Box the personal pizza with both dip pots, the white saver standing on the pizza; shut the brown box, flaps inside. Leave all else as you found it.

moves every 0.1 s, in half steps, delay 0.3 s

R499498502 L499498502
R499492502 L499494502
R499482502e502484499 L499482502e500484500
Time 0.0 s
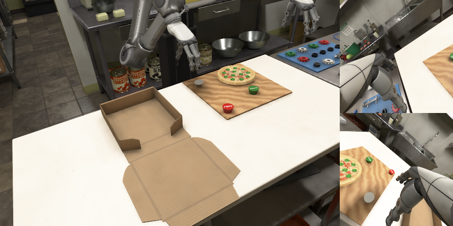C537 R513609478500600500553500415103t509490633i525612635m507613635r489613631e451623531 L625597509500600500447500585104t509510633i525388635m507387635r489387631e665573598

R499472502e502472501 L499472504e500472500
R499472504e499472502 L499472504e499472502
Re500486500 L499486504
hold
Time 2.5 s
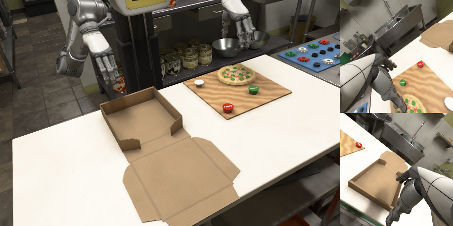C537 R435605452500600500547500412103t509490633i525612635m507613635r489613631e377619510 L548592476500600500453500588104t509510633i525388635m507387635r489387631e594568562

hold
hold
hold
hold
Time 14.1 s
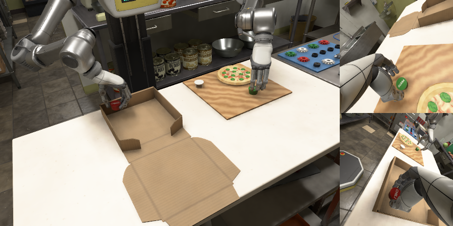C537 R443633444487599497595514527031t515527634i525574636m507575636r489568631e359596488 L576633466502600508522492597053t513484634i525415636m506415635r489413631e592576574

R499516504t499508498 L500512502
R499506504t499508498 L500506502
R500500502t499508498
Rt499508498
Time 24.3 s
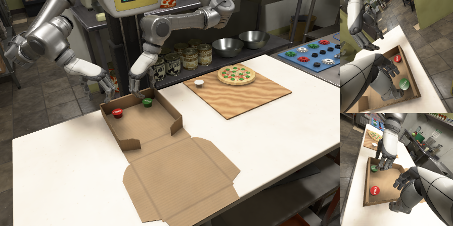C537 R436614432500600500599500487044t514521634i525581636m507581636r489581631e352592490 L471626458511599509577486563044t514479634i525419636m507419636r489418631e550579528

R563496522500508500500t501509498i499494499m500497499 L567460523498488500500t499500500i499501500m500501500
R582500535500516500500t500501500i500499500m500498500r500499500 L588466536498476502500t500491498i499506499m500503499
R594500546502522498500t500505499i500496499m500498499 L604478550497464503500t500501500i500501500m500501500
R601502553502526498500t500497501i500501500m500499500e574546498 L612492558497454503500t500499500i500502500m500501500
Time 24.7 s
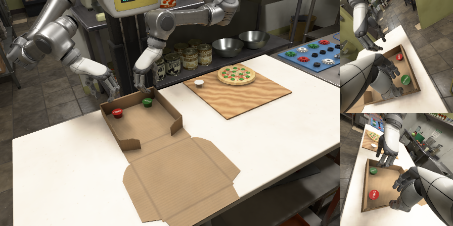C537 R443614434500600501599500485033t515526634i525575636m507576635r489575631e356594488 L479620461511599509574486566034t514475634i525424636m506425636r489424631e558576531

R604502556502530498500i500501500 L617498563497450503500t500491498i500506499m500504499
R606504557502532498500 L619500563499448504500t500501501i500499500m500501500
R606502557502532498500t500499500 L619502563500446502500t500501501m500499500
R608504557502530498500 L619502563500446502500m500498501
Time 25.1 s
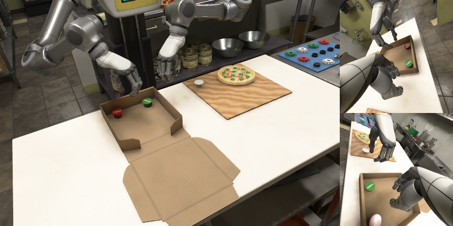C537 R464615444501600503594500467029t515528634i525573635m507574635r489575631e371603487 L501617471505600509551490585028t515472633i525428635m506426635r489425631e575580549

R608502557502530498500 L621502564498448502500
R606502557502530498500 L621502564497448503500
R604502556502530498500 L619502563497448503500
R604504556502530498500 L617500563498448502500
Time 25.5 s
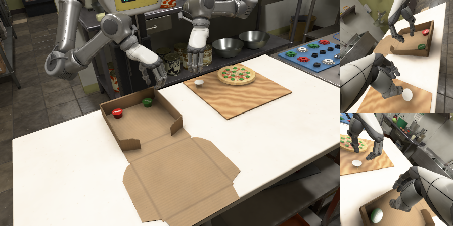C537 R486616455502600505584501446030t515527634i525574635m507574635r489575631e392610488 L526617484499600508516493598030t515472634i525426635m506426636r489425631e587584572

R604504556502532498500 L617500563498448502500
R604504556502532498500e610500522 L617502563498446502500e522480601
R604502556502530498500e593476496 L617502563498448502500e517476596
R603504554502530498500e585454476 L617500563498448502500
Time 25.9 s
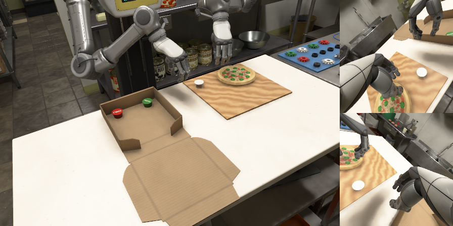C537 R509617467504600506570502429030t515527634i525574635m507574635r489575631e416614493 L551618497494600504478495598030t515472634i525426635m506426636r489425631e593583595

R599504551502530498500e584444472 L613502562498448502500
R591510549502528498500e581442475 L604508556498452502500
R582518545503524497500e574444480 L590518549500458502500
R560534534501518496500e550460489 L560534532500470502500
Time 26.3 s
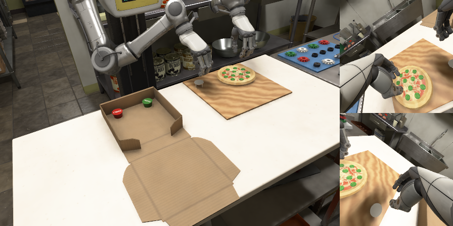C537 R531618478506600507552503415030t515527634i525574635m507574635r489575631e435606490 L575618510491600499444496583030t515472634i525426635m506426636r489425631e596578615

R538548521500510498500e528486504 L533546518500482500500
R514546509502504498500 L509544506500492498500
R503532505 L498534502
R497516503500500498500 L494518499
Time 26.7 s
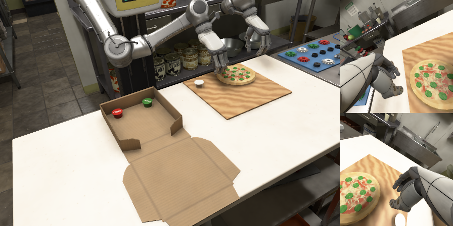C537 R545625485507600506540503409030t515527634i525574635m507574635r489575631e447598488 L589625517489599496427495568030t515472634i525426635m506426636r489425631e595578624

hold
L498498502
hold
hold
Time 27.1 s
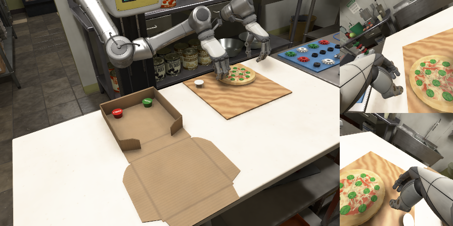C537 R546630486508599507540503408030t515527634i525574635m507574635r489575631e446600490 L590629517490599496426496567030t515472634i525426635m506426636r489425631e593581624

hold
R496498499 L496498499
R494498499 L494498499
L494496499
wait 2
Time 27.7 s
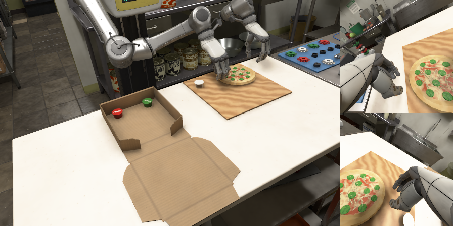C537 R546630486508599507540503408030t515527634i525574635m507574635r489575631e446600490 L589630517490599496426496567030t515472634i525426635m506426636r489425631e593581624

hold
Lm500490500r500488500
Lm500487502r500484502
Lm499484503r500484502
Lm499483502r498484500
Lm499483501r496484499
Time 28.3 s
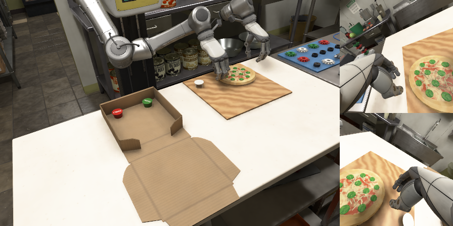C537 R546630486508599507540503408030t515527634i525574635m507574635r489575631e446600490 L589629516490599496426496567033t515472634i525426635m507421636r489419632e593581624

Lm499483500r496484498
Lm499483499r497484497
Lm500483497r499484496
Lm500483496r499484495
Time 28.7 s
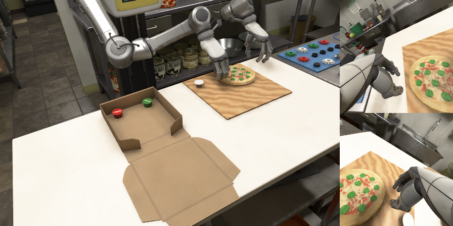C537 R546630486508599507540503408030t515527634i525574635m507574635r489575631e446600490 L589629516490599496426496567044t515473634i525426635m506400639r486398632e593581624

Lm500483495r499484494
Lm500483494r499484493
Lm500484493r499485492
Rm500509500r500508500 Lm500484492r499485491
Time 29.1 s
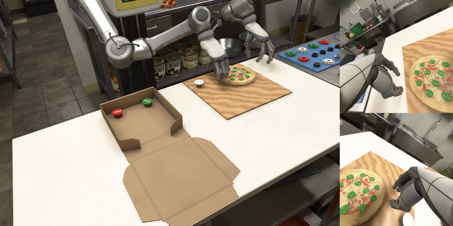C537 R546629486508599507540503408030t515527634i525574635m507574635r489575631e446600490 L589629517490599496426496567054t515473634i525426635m505378635r484378628e593581624

Rm500512501r500515501 Lm500484491r499486490
Rm500516503r500516502 Lm500485490r499488491
Rm499516502r499516501 Lm500488492r499491493
Rm499517501r497516499 Lm500491494r499494495
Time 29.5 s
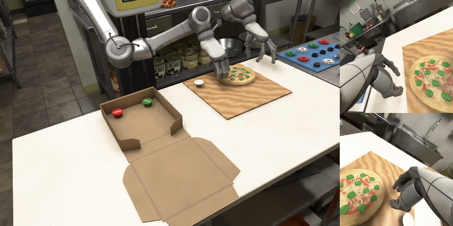C537 R546629486508599507540503408033t515527634i525574635m507578635r489579631e446600490 L589629517490599496426496567065t515473634i525426635m505358627r483358618e593581624

Rm498517500r496516499 Lm500494496r499495495
Rm499517499r497516497 Lm500495496r499496496
Rm499517498r498516496 Lm500495495
Rm500517497r499516495 Lm500495496r500499499
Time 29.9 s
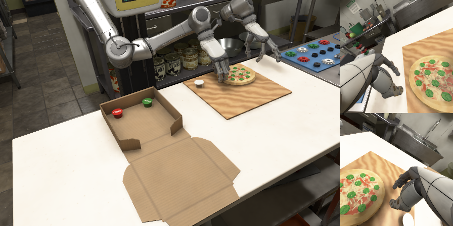C537 R546630486508599507540503408043t515527634i525574635m506599638r487600632e446600490 L589629517490599496426496567072t515472634i525426635m505342617r481347609e593581624

Rm500517496r499516494 Lm500496497
Rm500517494r499516493 Lm500498498
Rm500516493r498515492
Rm500516492r498515491
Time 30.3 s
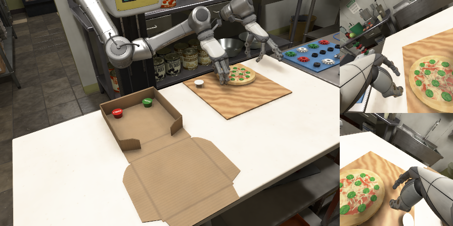C537 R546629486508599507540503408054t515527634i525574635m505621635r484621628e446600490 L589629517490599496426496567076t515473634i525426635m505336611r481344605e593581624

R498500502m500516491r498514490 L496500501
R500510502m500515490r499511492 L494510499
R500522502m500511492r500508494 L495522497
R502534502m500508495r500505496 L493534496
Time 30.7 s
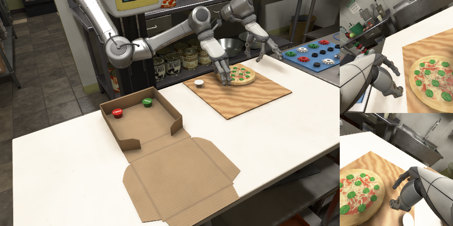C537 R546630486508599507540503408064t515527634i525574635m505641627r482640618e446600490 L589629516490599496426496567076t515473634i525426635m505335610r481344605e593581624

R503538505500502500500m500505497r500504497 L491540496
R505532507m500504498r499504497 L489534495
R506522508m500504497 L485522495498500502500
R508512508501500496500m500504497r500503497 L487510493
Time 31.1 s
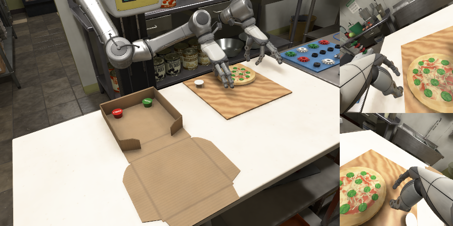C537 R547636486508599507540504408072t515527634i525574635m505657617r482651610e446602492 L588636516490599496426496567076t515473634i525426635m505335610r481344605e591586623

R506504508504500493500m500504497r500503497e500500500 L489504495495500505500
R501500504509500486500m500504497r500502498 L493500496489500512500
R500500502515500479500m500504497 L494500499485500521500
R499500504518500473500 L496500501482500527500
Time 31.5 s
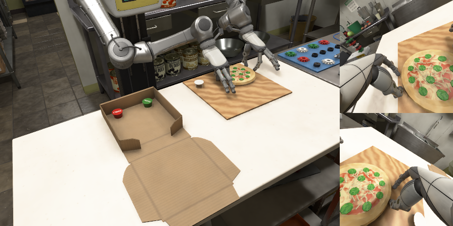C537 R549640487509599508539504408074t515527634i525574635m505661614r481655607e446603493 L586640514489599495426496567076t515473634i525426635m505335610r481344605e589589623

R499498504518500473500 L496498501480498526500
R501494504517500477500 L494494499483498523500
R501486506512500482500 L492486498488498516500t500501500e501490513
R503474507507500489500 L492476498494498509500
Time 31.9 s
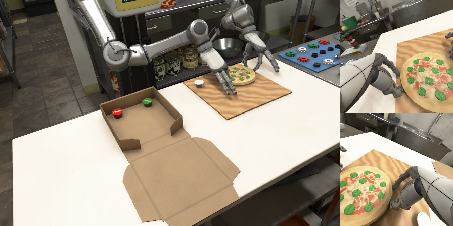C537 R549640487523596518540507409076t515528634i525574635m505665611r481656605e438608493 L586640514475596485428492568076t515472634i525426635m505335610r481344605e588588630

R503464507 L491462496
R503450507e517484487 L491448496498500502500
R503440507e520480484 L491440496
R503444507e519482488 L493446496
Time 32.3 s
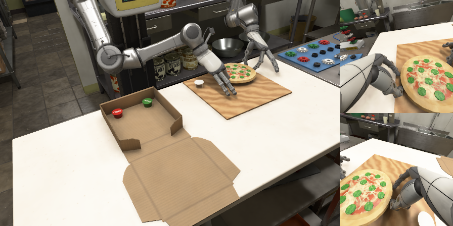C537 R549637487532592525542510410076t515528634i525575635m505666611r481656605e435609493 L586637514466592479428489569076t515472634i525426635m505335610r481344605e589584632

R503456507e518486494 L493458496
R503474507e513490497 L492474498
hold
hold
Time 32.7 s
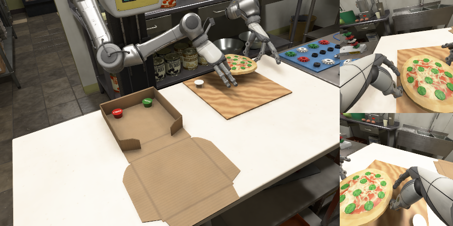C537 R549627487532591525541510410076t515528634i525575635m505666611r481656605e437606490 L586627514466591478428490569076t515472634i525426635m505335610r481344605e592578632

hold
R496490501 L485490493
R485484493 L476484487
R471476483e481490477 L461476475
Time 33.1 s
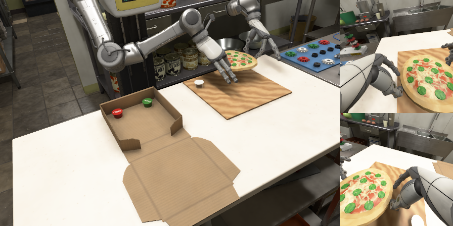C537 R549625488532591525541510410076t515528634i525575635m505666611r481656605e437605490 L586625514466591478428490569076t515472634i525426635m505335610r481344605e593578632

R457472474e467484466 L448472466
R443472463500502498500e454486465 L434472455
R434478457e443492473 L426478447
R425488452502504500500e433498477 L417488440500502500500
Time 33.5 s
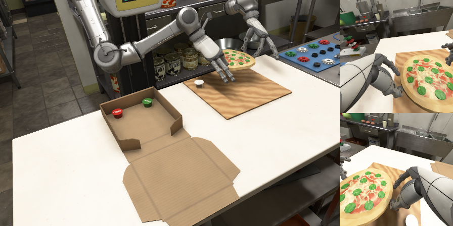C537 R542621482532591524541510409076t515528634i525575635m505665611r481656605e432604485 L579621509466591478428490569076t515472634i525426635m505335610r481344605e593580627

R419494449502504500500e426498481 L414492436500504500500
R418496447500504500500e422498483 L412496435500504500500
R418496447500504500500e421494486 L410496435498504502500
R416498446500504500500e421494488 L410498435498504502500
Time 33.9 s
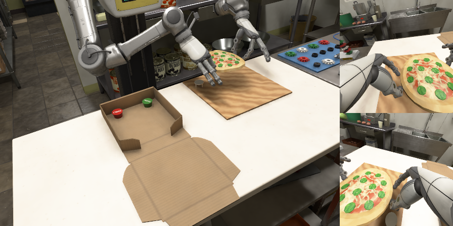C537 R528619473533591524539510409076t515528634i525575635m505665611r481656605e418603480 L566619499466592479429490570076t515472634i525426635m505335610r481344605e591588611

R415496448500504500500e420490490 L410496435
R416496446500504500500e420488492 L410496435500502500500
R418496447500504500500e421484497 L410494435500504500500
R418498447500504500500e422482499 L412496437500504500500
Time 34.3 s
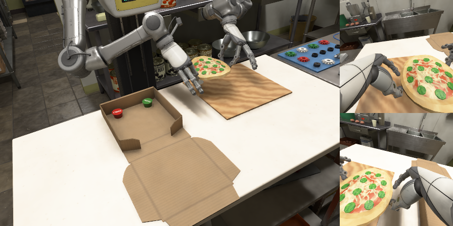C537 R508619459533591523537510407076t515528634i525575635m505665611r481656605e400602478 L547619484465591479431490572076t515472634i525426635m505335610r481344605e585596592

R418498447500504500500e422480501 L412496437498504500500
R416496446500504500500e425478504 L412498437
R418494447500504498500e427474504 L412496435498502500500
R418496447500504498500 L412496435500504502500
